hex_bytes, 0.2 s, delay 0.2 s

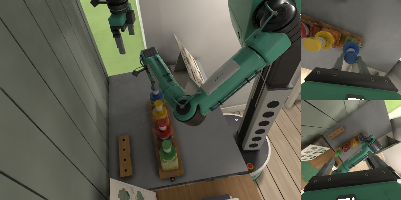R -146 449 691, 0 100 0, 23 0 97, 110. L -84 836 822, 0 100 -1, -31 1 95, 42. Base. Camera 1062, -10 75 65, 99 13 0

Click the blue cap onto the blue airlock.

800800800800800800000800800800800800800765800800800
